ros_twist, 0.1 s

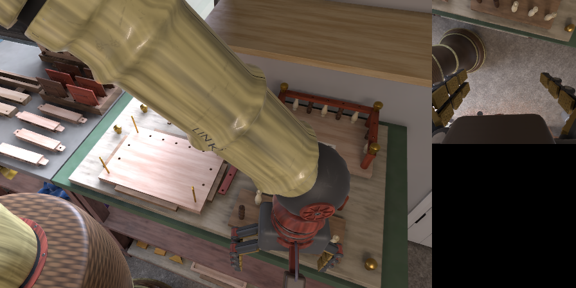R 91 -507 1064, 0 0 -100, 0 -100 0, 132. Camera -93 -439 1623, 62 11 -77, 11 -99 -5

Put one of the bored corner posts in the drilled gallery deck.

twist: {linear: {x: -0.001, y: -0.001, z: -0.118}, angular: {x: 0.00, y: 0.00, z: 0.00}}
gripper: {position: 0.132}
